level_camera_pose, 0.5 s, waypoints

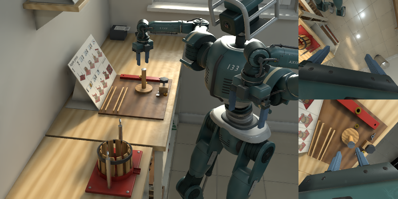R -26 960 1969, 0 100 0, 81 0 59, 44. L 311 679 1022, 0 100 0, 59 0 -81, 110. Base. Camera 1158, 1 52 85, 100 -1 0
R494740742500600500581500559044 L578670506500600500559500419110 B500500500

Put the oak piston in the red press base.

R495759745502600502581497558044
